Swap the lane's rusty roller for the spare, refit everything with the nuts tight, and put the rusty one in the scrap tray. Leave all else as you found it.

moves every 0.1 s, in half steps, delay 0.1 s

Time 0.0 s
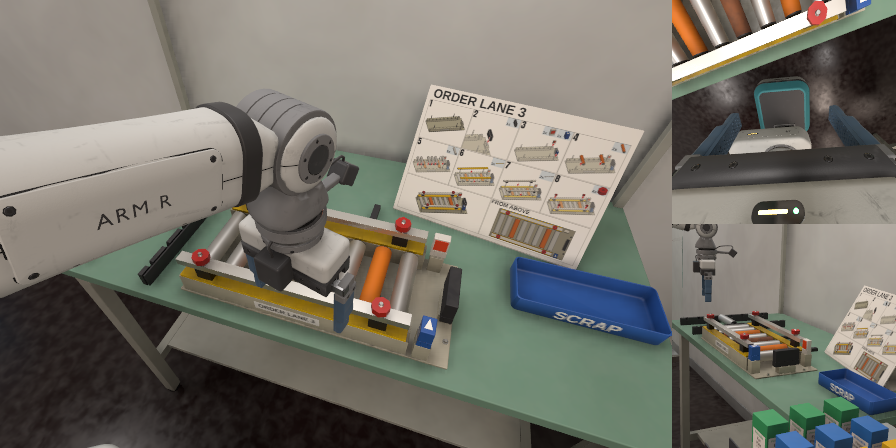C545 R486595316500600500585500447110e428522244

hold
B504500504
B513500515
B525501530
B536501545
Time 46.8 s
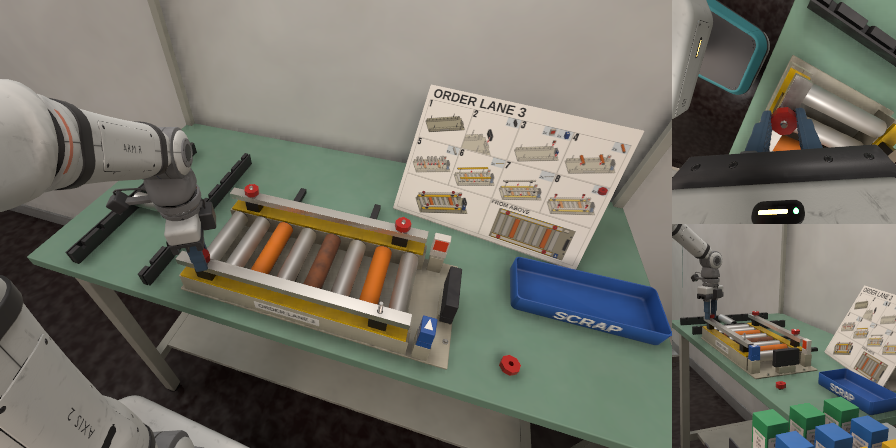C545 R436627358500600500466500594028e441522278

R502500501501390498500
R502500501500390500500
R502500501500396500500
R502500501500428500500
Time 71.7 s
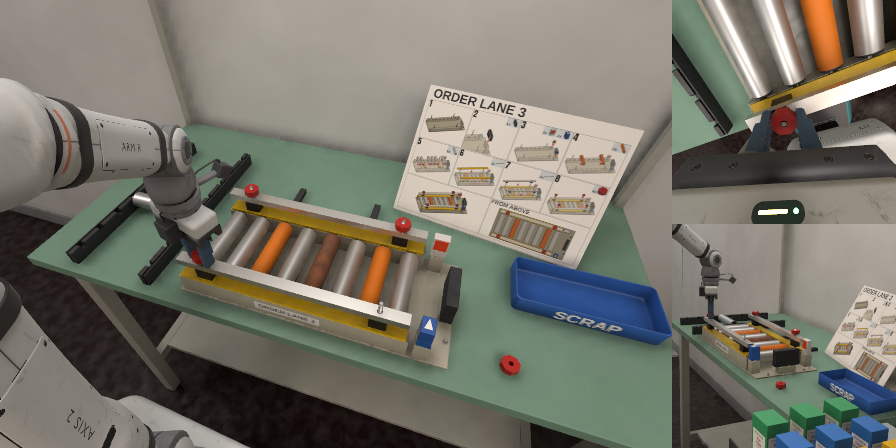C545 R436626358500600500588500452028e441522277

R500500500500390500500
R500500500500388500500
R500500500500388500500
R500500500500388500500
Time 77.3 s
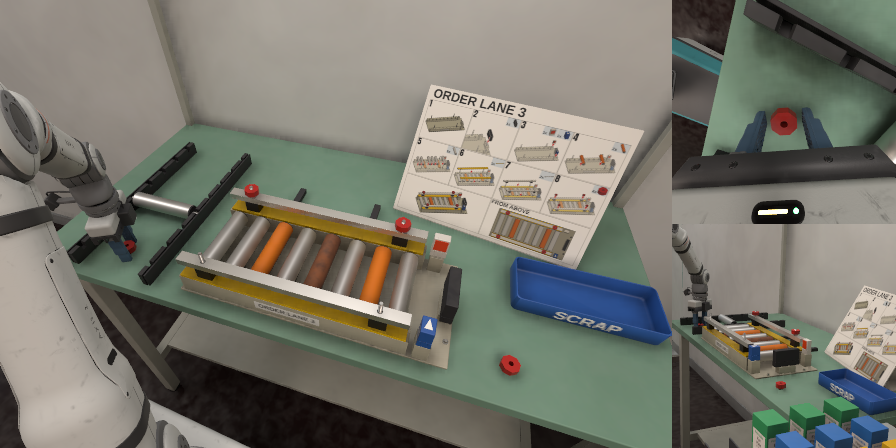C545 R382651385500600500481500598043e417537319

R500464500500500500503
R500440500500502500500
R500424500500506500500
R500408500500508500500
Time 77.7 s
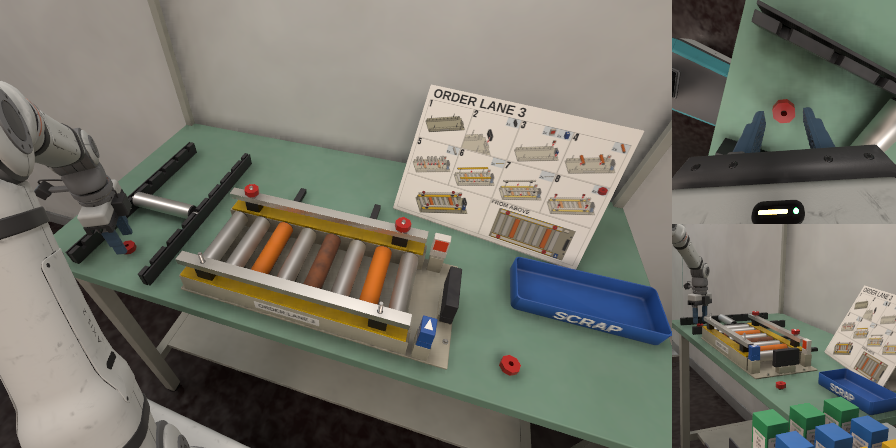C545 R382642385500600500482500598046e418535316

R502398497500510500500
R513398492500512500500
R531408487500514500500
R557438476500514500500
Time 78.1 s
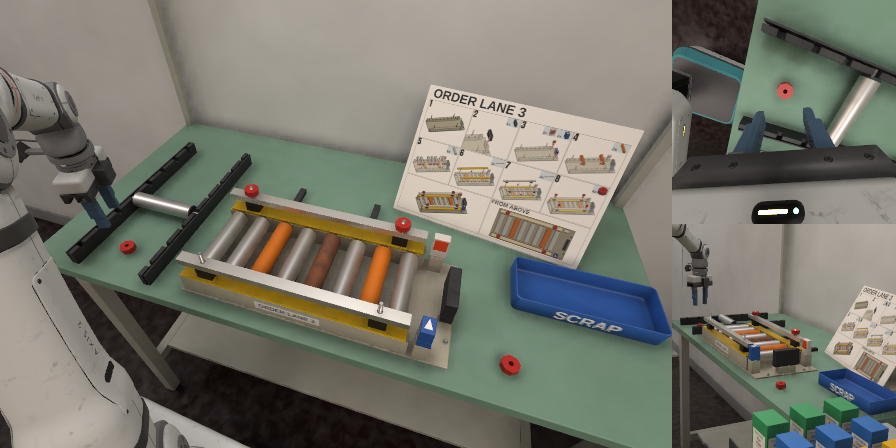C545 R384621384500600501490499599046e423530307

R581468466500514500500
R595488460498514499500
R597496460498512499500
R596500459498512499500
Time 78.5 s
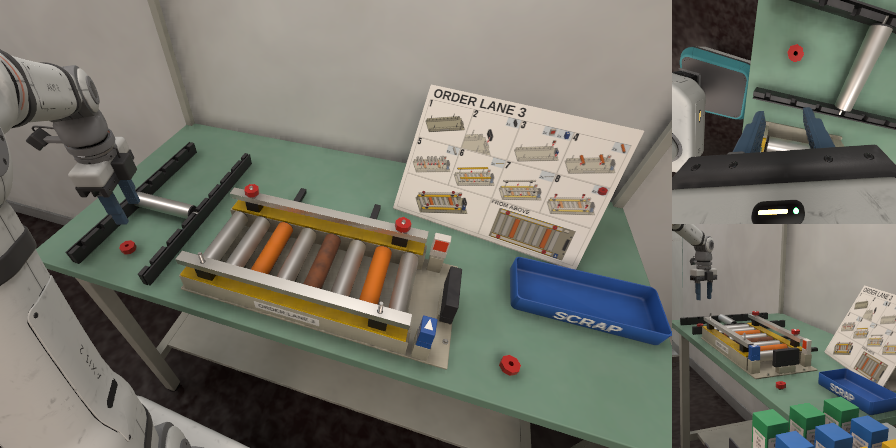C545 R404615376500600500501500600046e433525293

R597500457500512500500
R599500458500512500500
R599500458499512497500
R599500458499512497500
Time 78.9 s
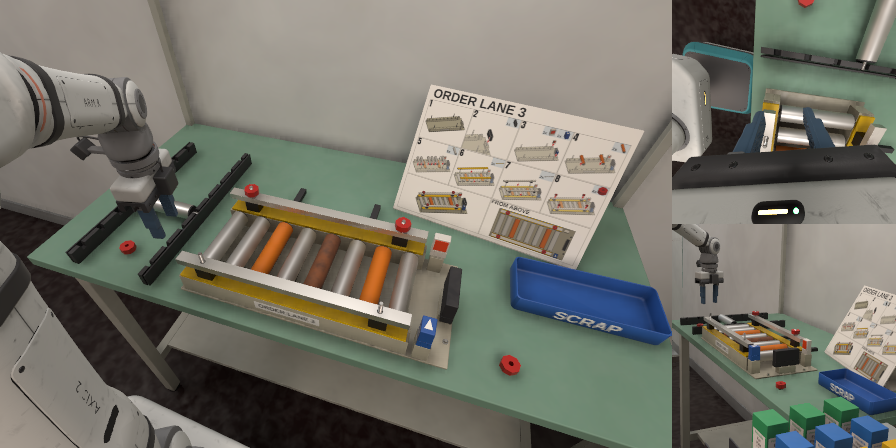C545 R422615368499600500509500600046e438523284

R597500457498510499500
R597500460498510499500
R597500460499512497500
R599500458501512498500
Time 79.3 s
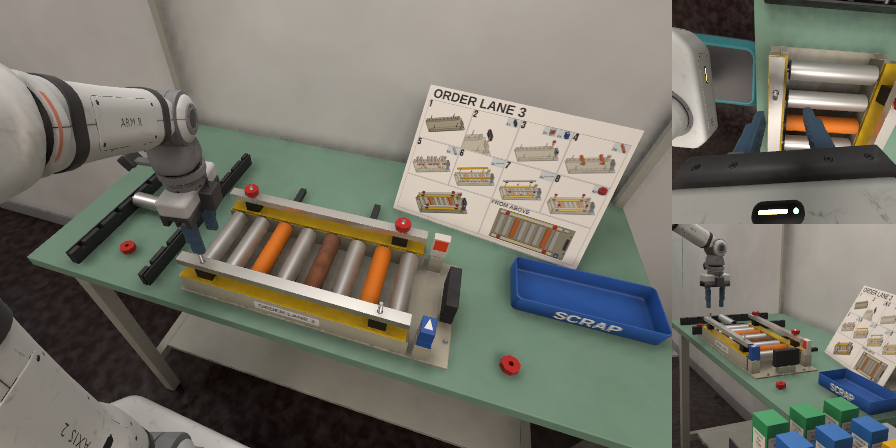C545 R442615360499600500517500599046e441522274

R599500458500512500500
R597500460498512499500
R596504462499512497500
R588524463499510497500
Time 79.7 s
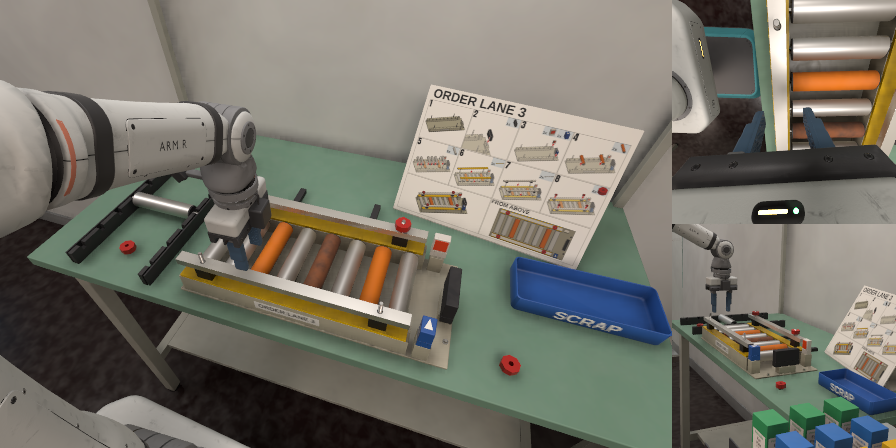C545 R463615351499600500526500597046e440522268

R574550470499508497500
R546574483
R519582494498502499500
R503568499
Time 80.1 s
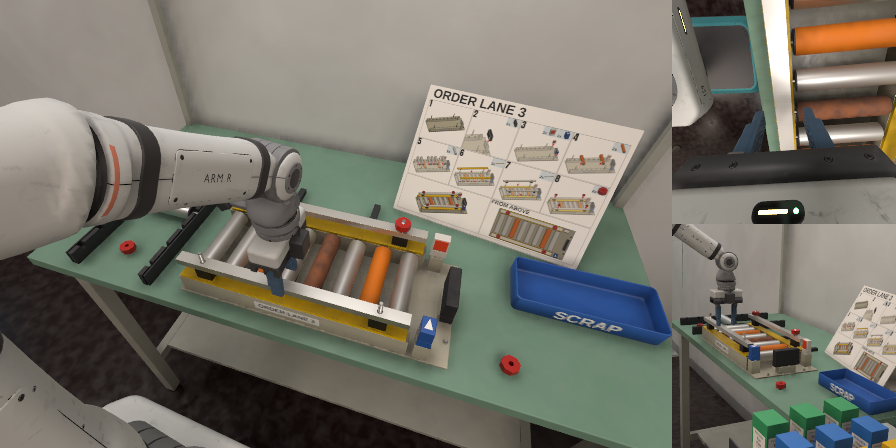C545 R476629345500600500531500595046e442522274

R500546500
R500522500
R500508500
hold
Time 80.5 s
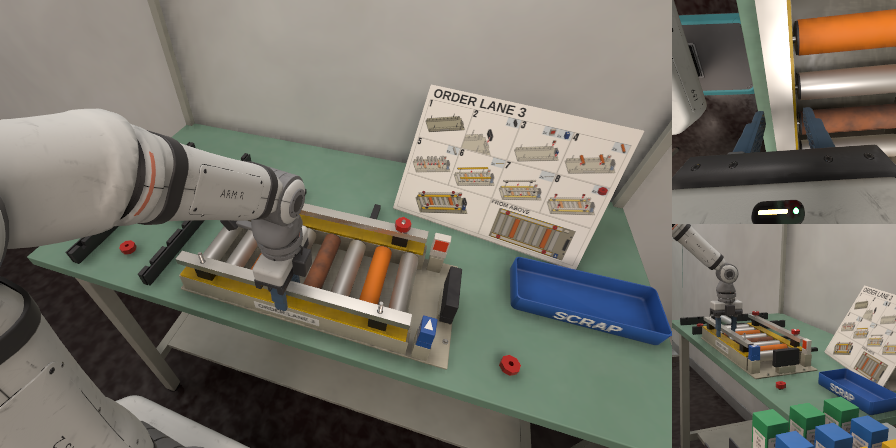C545 R476635346500600500531500595046e444522277

hold
R500500500
hold
R500502500
R500506500
R500512500
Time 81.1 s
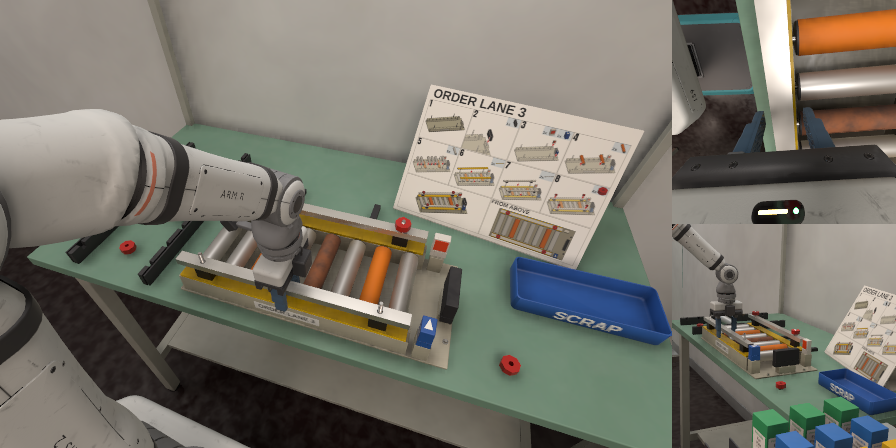C545 R476635346500600500531500595046e444522277

R500514500
R500514500
R500508500
R500504500
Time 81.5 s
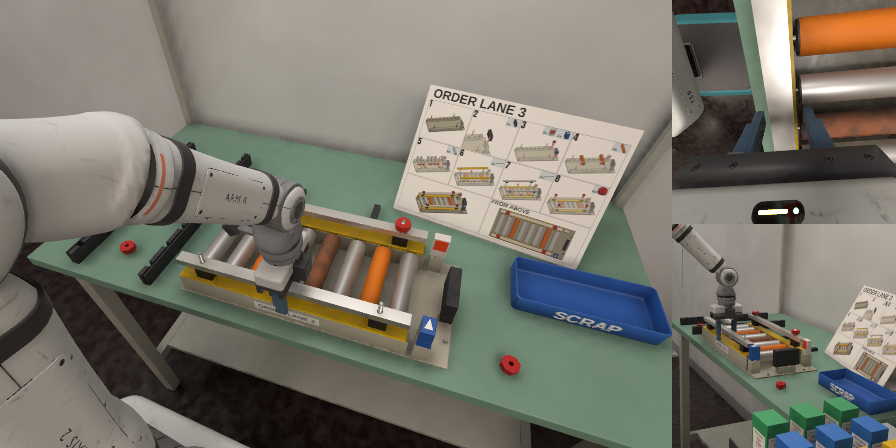C545 R476638346500600500531500595046e445522279

hold
R500500500500500500460
R500500500500500500460
R500500500500500500460
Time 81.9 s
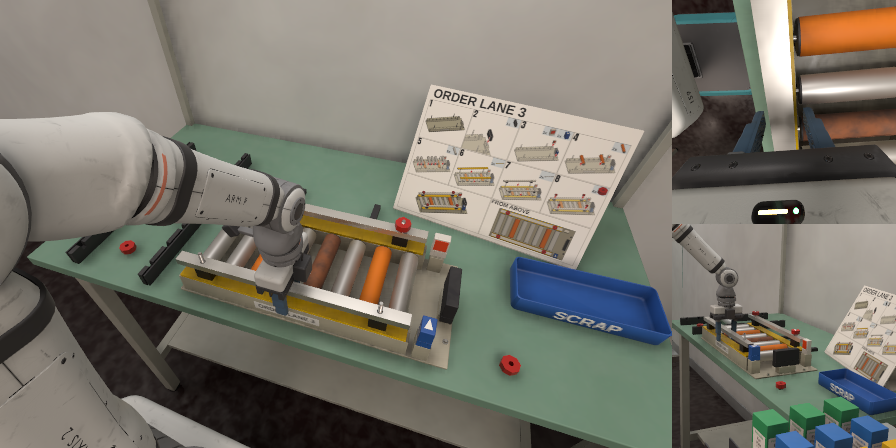C545 R476639345500600500531500595046e445522280

R500500500500500500460
R500500500500500500464
hold
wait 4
R500490500
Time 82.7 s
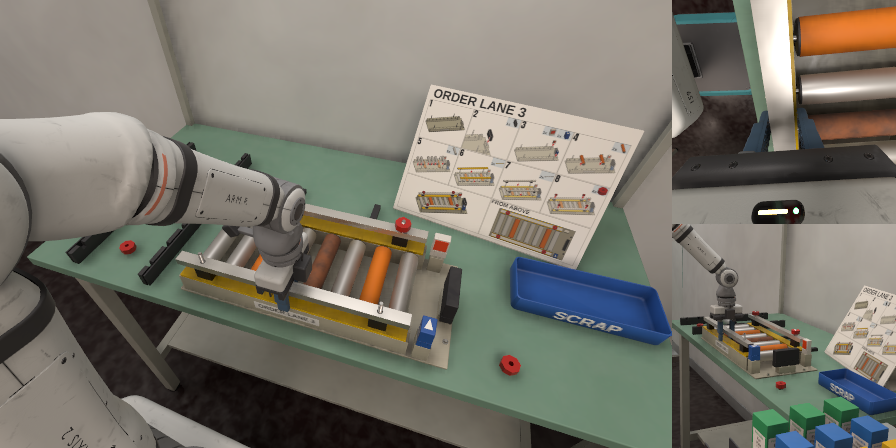C545 R476639345500600500531500595031e445522280

R500478500
R500460500
R500448500
R500432500
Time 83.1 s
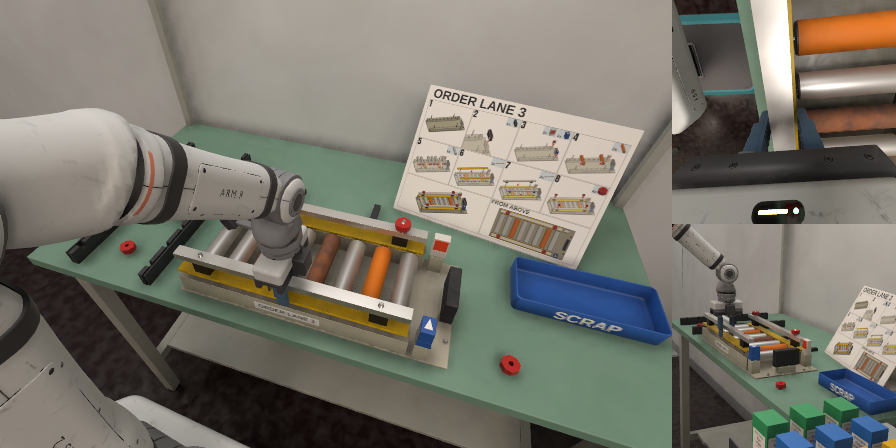C545 R476632346500600500531500595031e443522275

R500426500
R500436500
R500458500
R500478500500500500500
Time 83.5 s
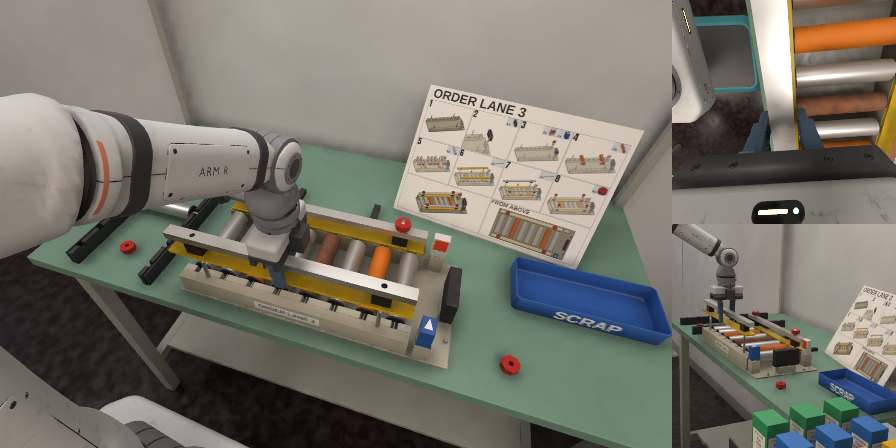C545 R476619345500600500531500595031e440522269

R500490500
R500494500
hold
R500498500
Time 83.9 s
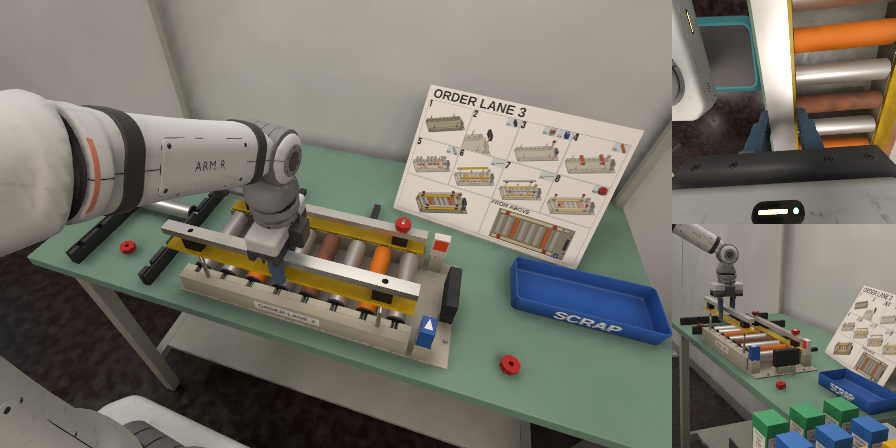C545 R476618346500600500531500595031e440522268

hold
R501496503
R503486514
R505476528
R512478557
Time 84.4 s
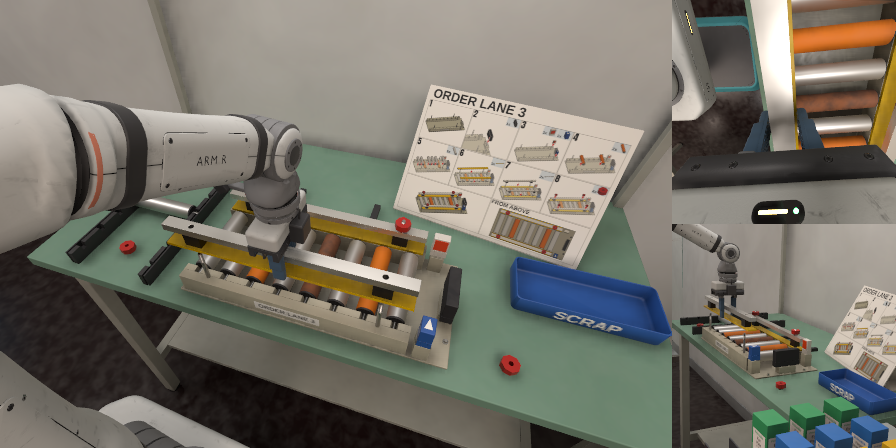C545 R476616347500600500531500595031e440522269

R519484583
R523492601
R523496605
R523498608
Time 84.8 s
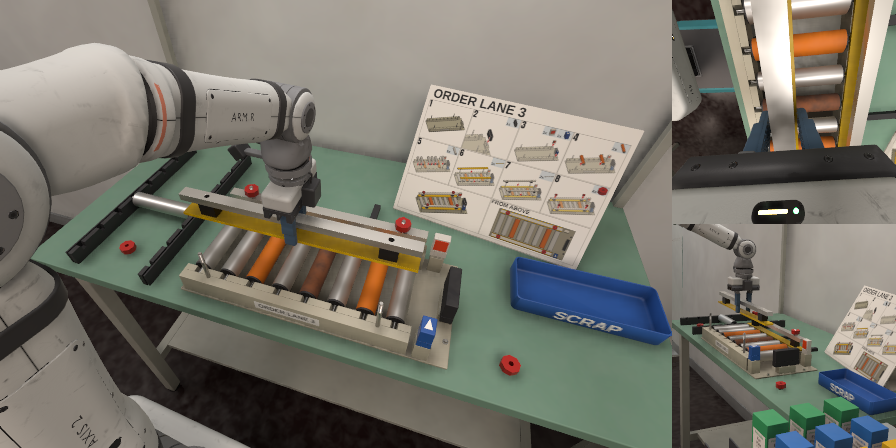C545 R480613368500600499531501595031e448523287

R523498608
R523498608
R523498608
R525498609
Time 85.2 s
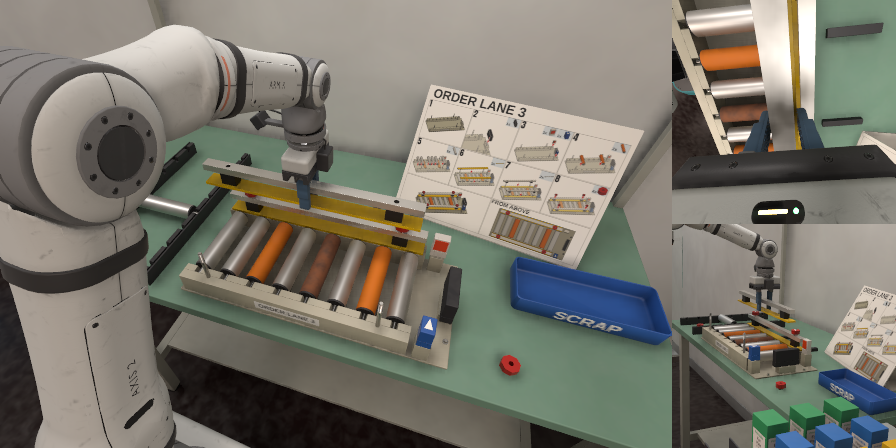C545 R485613391500600499531501595031e455530307

R524500606
R523508605
R522520600
R517552574
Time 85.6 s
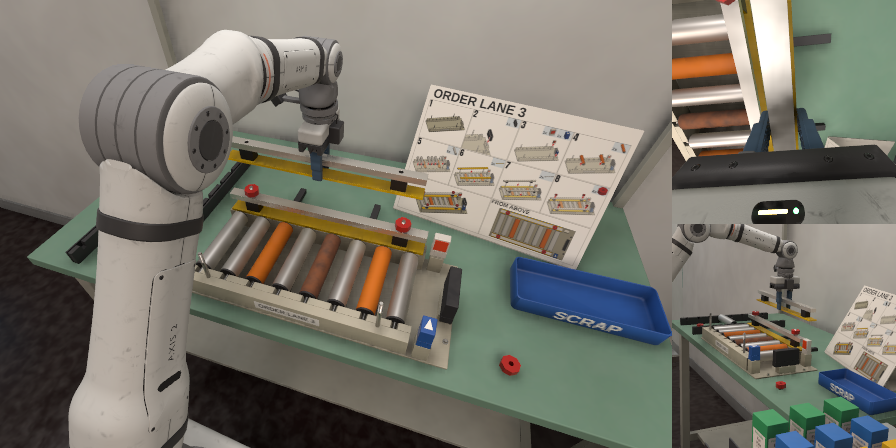C545 R490615411500600499531501595031e459538322

R510582543
R505600518
R502602504
R501588498
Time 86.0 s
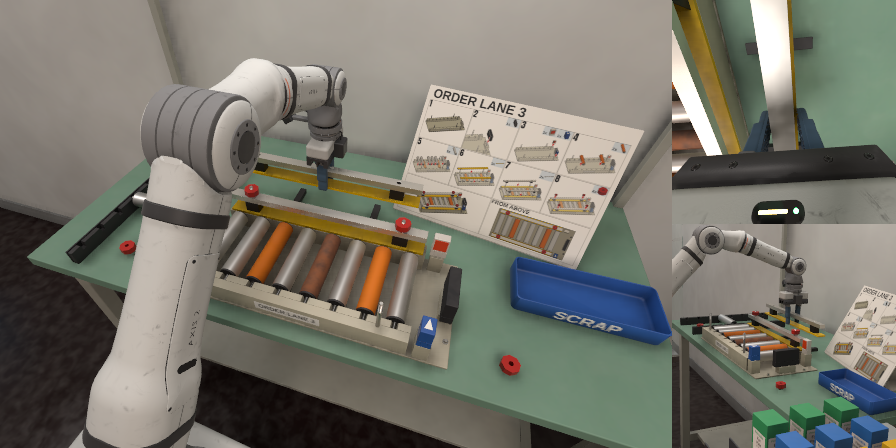C545 R491635420500600500531500595031e463549336

R499566497
R499544497
R499528497
R500512500
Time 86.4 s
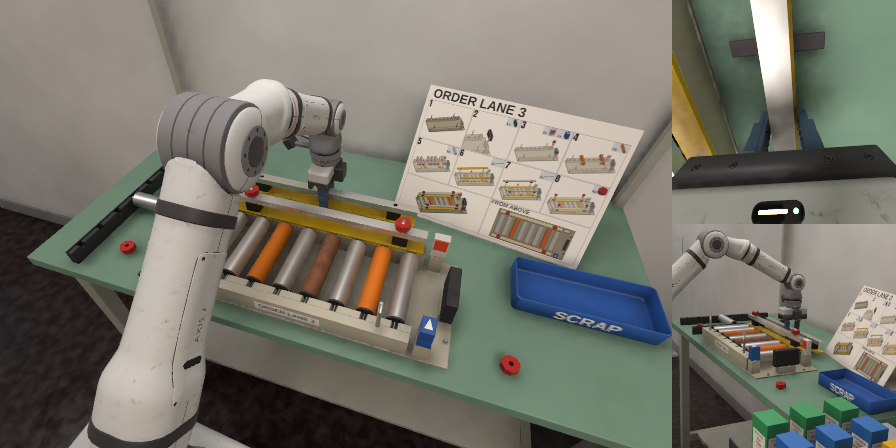C545 R491646419500600500531500595031e464551338

R500504500
hold
hold
R498500499500500500513
hold
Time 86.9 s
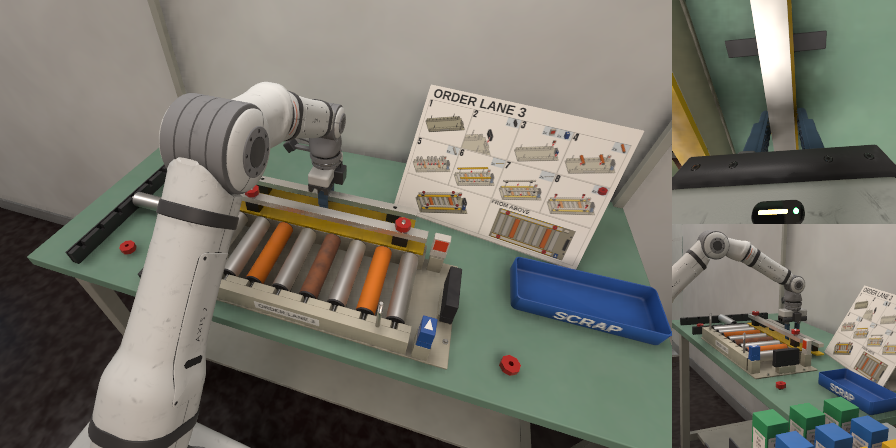C545 R492648420500600500531500595031e464552339

hold
hold
hold
hold
R501482498
